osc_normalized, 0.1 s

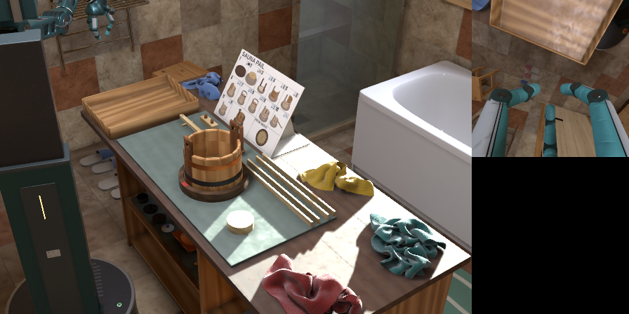R 632 -289 1142, 0 0 -100, -17 98 0, 39, tips 0 -29 153, 24 14 152, -24 14 153. Base. Camera -1907 -233 2184, 80 -20 -56, -25 -97 -1

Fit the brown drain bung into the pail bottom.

[0.000, 0.000, 0.000, 0.000, 0.000, 0.000, 0.47, 0.000, 0.000, 0.000, 0.000, 0.000, 0.000, 0.000, 0.000, 0.000, 0.008, 0.000, -0.035]
